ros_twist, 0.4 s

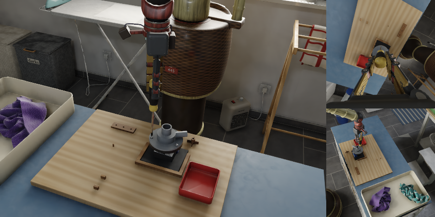R 625 132 288, 0 0 -100, -85 -52 0, 31. Camera 1292 459 759, -74 -33 -59, -44 90 4

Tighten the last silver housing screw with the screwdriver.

twist: {linear: {x: -0.002, y: -0.002, z: 0.001}, angular: {x: 0.01, y: -0.02, z: 0.13}}
gripper: {position: 0.000}
